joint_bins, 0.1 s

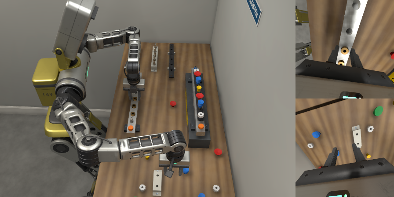R joints 118 65 -121 77 -77 87 -75, 468 -458 132, 0 1 -100, -99 11 0, 46. L joints 85 26 -90 120 -95 90 -3, 325 44 58, 0 0 -100, 99 -12 0, 35. Torso joints 387. Base. Camera 354 -1013 1113, 3 70 -71, 100 -5 -2

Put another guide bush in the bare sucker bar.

128 128 128 128 128 128 128 107 130 130 131 129 132 130 128 103 128 128 128 128
